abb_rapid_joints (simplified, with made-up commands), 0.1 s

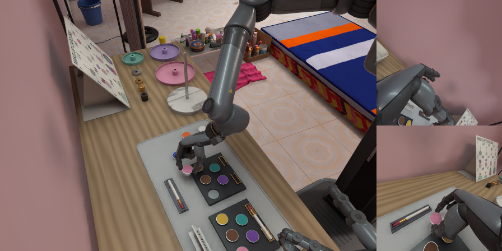R joints 72 56 -96 85 -140 55 -41, 641 -227 838, 34 27 -90, 54 -84 -5, 17, tips 16 23 123, 25 68 125, 6 45 67, -13 42 60. L joints 5 34 -6 101 -75 33 -148, 584 138 1108, 18 -98 7, -97 -17 16, 96, tips 17 13 122, 29 -106 123, 6 -107 125, -18 -107 121. Torso joints 699. Camera 850 243 1544, -29 -64 -71, -89 46 -4
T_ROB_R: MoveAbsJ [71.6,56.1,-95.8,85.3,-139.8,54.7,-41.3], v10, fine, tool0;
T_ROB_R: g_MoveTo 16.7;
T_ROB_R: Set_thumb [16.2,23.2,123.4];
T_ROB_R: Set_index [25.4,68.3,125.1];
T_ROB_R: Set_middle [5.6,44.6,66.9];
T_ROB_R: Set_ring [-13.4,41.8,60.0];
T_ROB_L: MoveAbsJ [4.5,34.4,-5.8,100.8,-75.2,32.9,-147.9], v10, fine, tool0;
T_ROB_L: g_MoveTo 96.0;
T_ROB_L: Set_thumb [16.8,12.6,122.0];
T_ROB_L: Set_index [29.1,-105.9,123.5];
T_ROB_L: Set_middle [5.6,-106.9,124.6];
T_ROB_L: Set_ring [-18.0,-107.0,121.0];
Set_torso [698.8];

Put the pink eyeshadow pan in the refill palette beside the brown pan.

T_ROB_R: MoveAbsJ [73.1,53.3,-96.6,89.2,-140.9,57.5,-38.6], v300, fine, tool0;
T_ROB_R: g_MoveTo 1.2;
T_ROB_R: Set_thumb [17.2,27.9,122.5];
T_ROB_R: Set_index [24.9,62.9,123.6];
T_ROB_R: Set_middle [5.6,44.7,66.7];
T_ROB_R: Set_ring [-13.3,41.7,60.2];
T_ROB_L: MoveAbsJ [4.5,34.5,-5.9,100.9,-75.3,32.8,-147.7], v10, fine, tool0;
